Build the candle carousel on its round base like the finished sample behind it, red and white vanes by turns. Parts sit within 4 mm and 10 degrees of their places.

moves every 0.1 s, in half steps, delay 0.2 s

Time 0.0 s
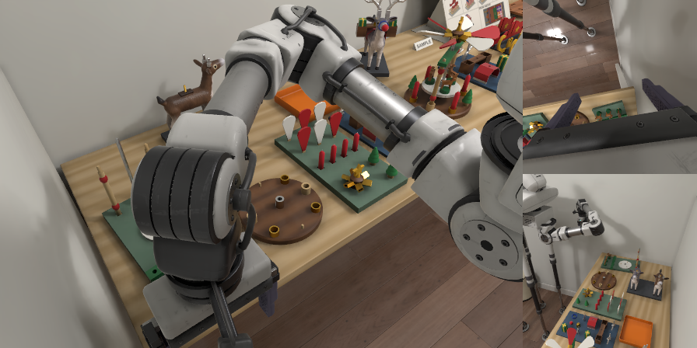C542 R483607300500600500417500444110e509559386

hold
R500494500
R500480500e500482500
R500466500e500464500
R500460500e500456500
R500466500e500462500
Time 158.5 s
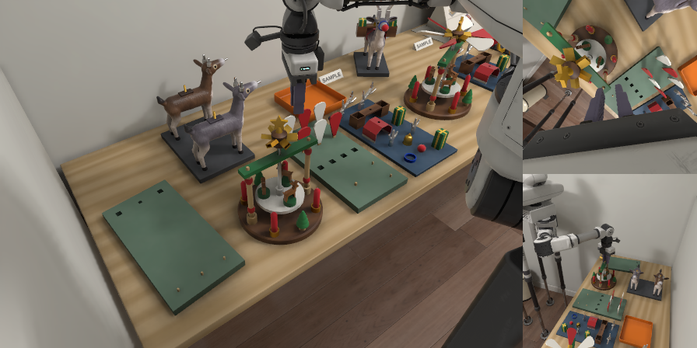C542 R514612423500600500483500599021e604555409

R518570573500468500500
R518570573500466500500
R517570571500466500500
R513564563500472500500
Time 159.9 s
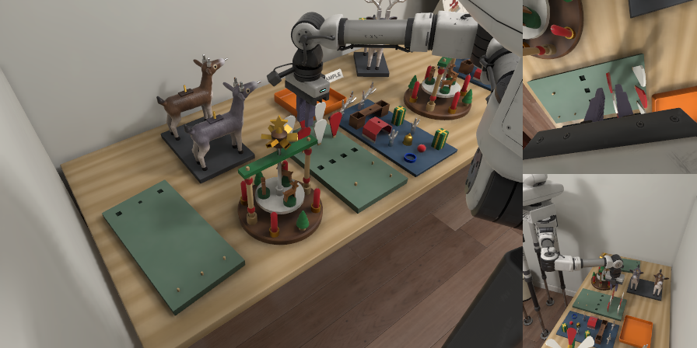C542 R521641452500600499445501583021e602573412

R498512499499498497500
R498526499497498497500
R500542500
R501550498
R501544498501500498500
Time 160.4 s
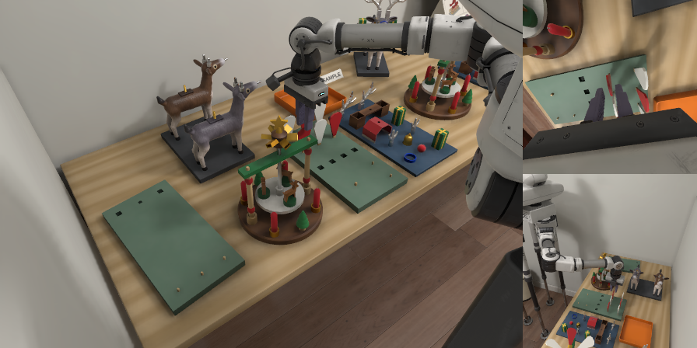C542 R521646452501600498444503583021e600575413

R500530500
R500514500500500500500
hold
hold
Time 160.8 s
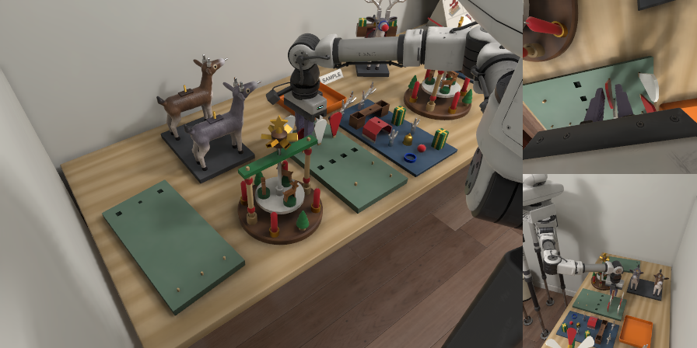C542 R521653452502600498444503583021e599579413

R500500500500500500479
hold
hold
hold
hold
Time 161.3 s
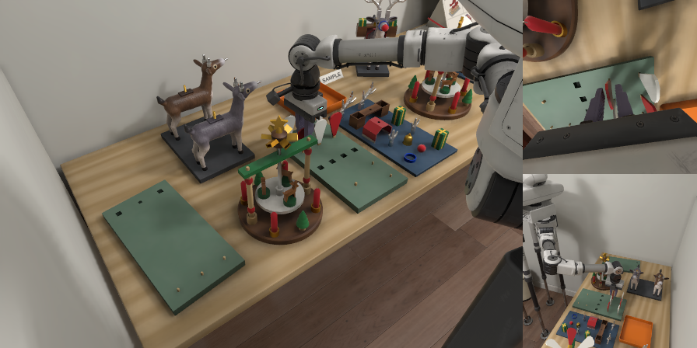C542 R521653452502600497444503583008e599579413

hold
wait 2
R500486500
R500472500
R497466497495502503500
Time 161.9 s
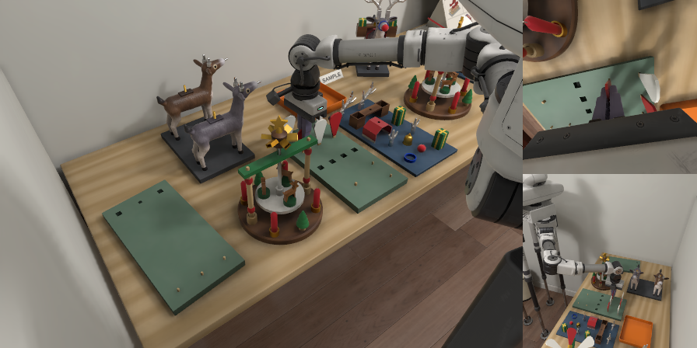C542 R521652452502600498444503583003e600578413

R495464490486506504500
R494466485477510507500
R494470481469512511500
R494472479467512512500
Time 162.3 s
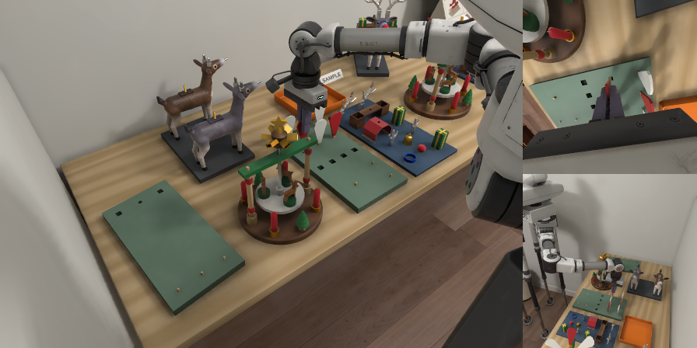C542 R520644450499599488447509584003e599576413

R496472480465514512500
R497472478465514512500
R495472475465514512500
R497472476465514512500
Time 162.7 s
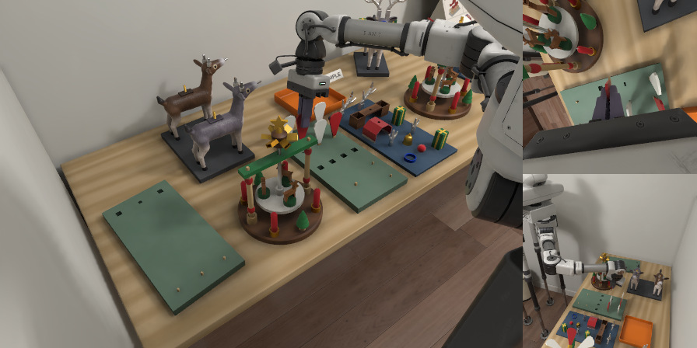C542 R519638445488592464454527585003e599580413

R497470476467512512500
R497472476467512512500
R497472476465514512500
R499472477465514512500
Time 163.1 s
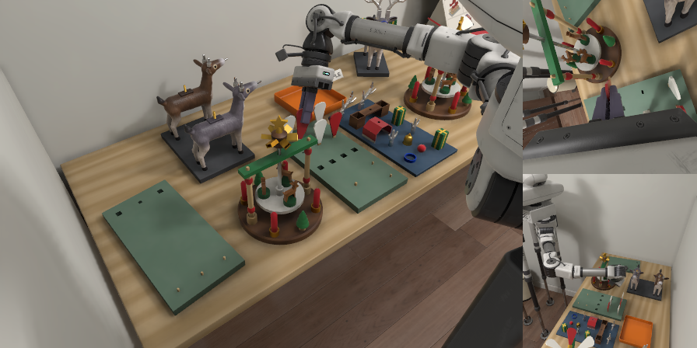C542 R518632440476579443459545580003e600584412

R499472477465514512500
R500472475465512510500
R498472474467512510500
R499470477467514512500
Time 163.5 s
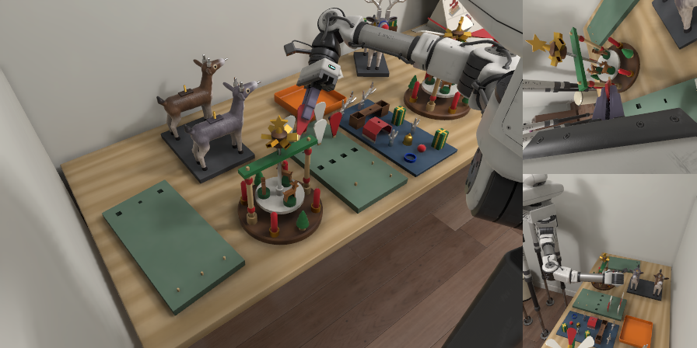C542 R518626435464559428463562569003e602590411

R501470477465514512500
R501472477465514512500
R501472477465514512500
R501472477467512512500
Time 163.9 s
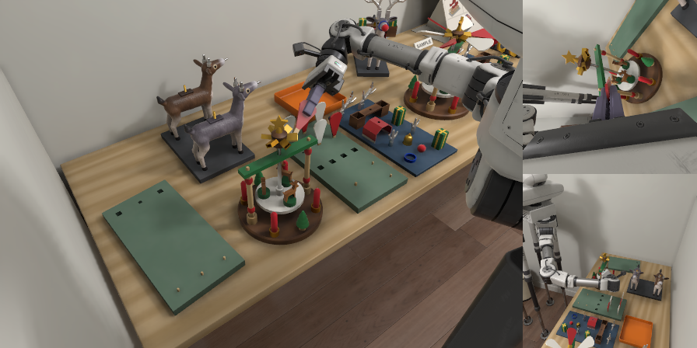C542 R518619430451536420464575555003e606598407

R501472477469512511500
R502476480477508507500
R503482484486504504500
R501490490493502502500
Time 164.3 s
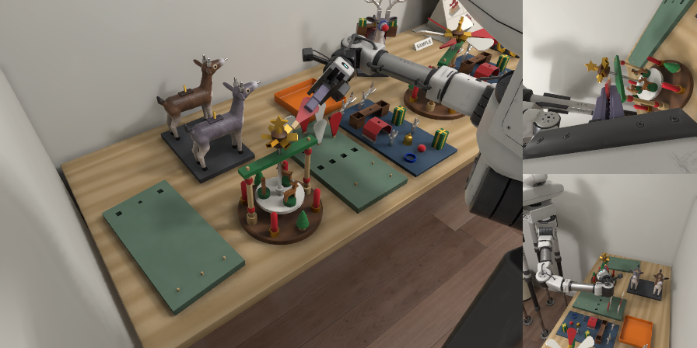C542 R519613425443514419463583541003e610605403

hold
R500500500
hold
hold
hold
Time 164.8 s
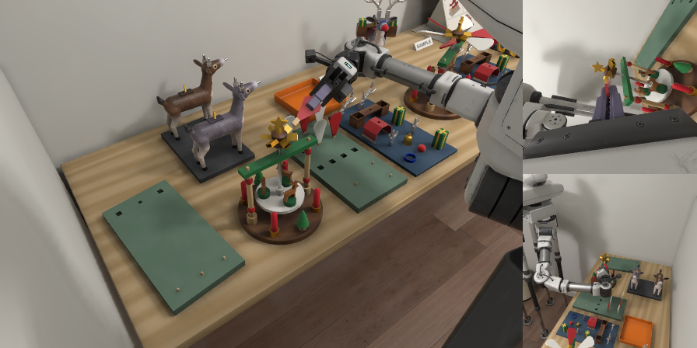C542 R519612424442511419462584538003e611606402

hold
R497500497
R493502496498502499500
R492502493
R494502494499500497500
R496500494
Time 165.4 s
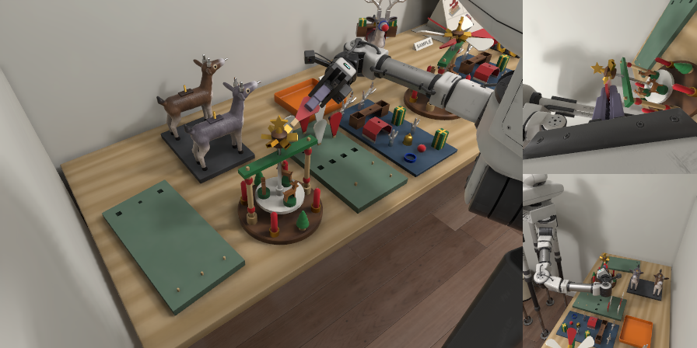C542 R518612423441510420463585538003e612606401

R495500496
R497500497
R497502495
R497502495
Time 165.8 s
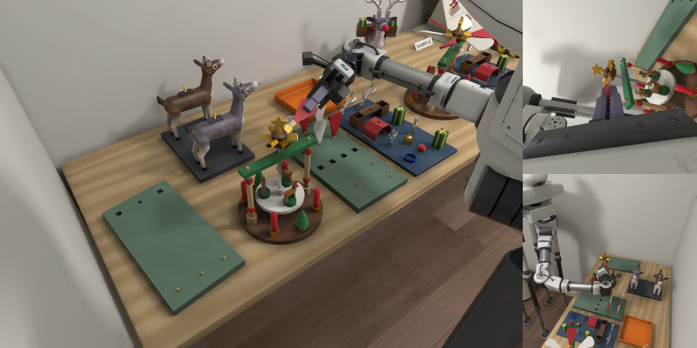C542 R517612422442511419463585538003e611606401

R496500494
R496500494
R496500494
R497500495
